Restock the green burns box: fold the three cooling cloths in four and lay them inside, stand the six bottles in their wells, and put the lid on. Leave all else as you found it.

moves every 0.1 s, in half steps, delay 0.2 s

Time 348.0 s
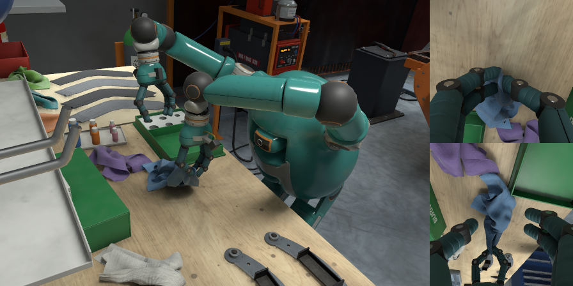C531 R468618488519595476570504571059t500461646i512538647m488537647e462586572 L497636445497600499420497440000t500507643i512490645m488490645e569574421

R491498512486508485500 L513438485496500511500e534492489
R492498509485508484500 L513438485496500511500e531500484
R493500508485508484500 L513438485496500511500e526502485
R493500508485506484500 L511438489496500511500e524498492
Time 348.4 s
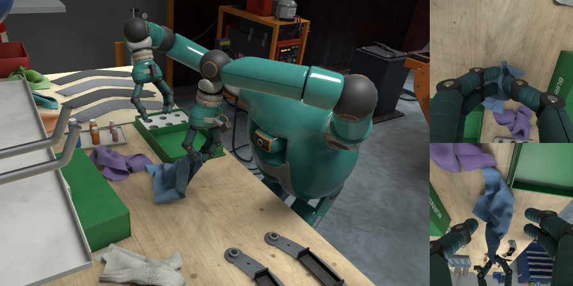C531 R467617491529588463575503566059t500461646i512538647m488537647e461590582 L501620440487599496421487440000t500507643i512490645m488490644e579570419

R495500506485508484500 L510438490496500511500e519496495
R496500505485508484500t500501500 L508436494497500512500e515498496
R498500504486506485500 L506436498497500515500e516494498
R498502501487502490500m500499500 L504438502495500516500
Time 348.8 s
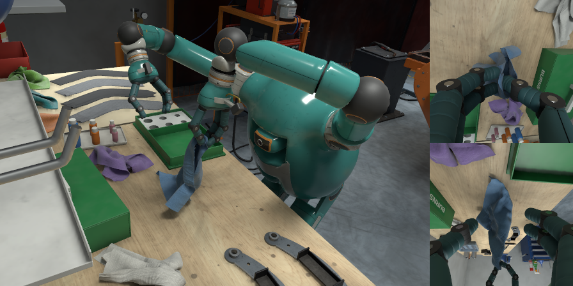C531 R466617492537579451579501561059t500461646i512538647m488537647e461594589 L503606438477597493423478441000t500507643i512490645m488491644e584569417

R500500500488502491500t500504500i500497500m500496500 L502434503493500518500
R500502500488500491500t500502500i500498500m500498500 L504438502495500519500e513496500
R500502500488500491500t500506499i500495499m500495499 L504436505496500521500e513498497
R502502499488500491500t500501500i500498500m500499500 L504438505493500521500e510496500
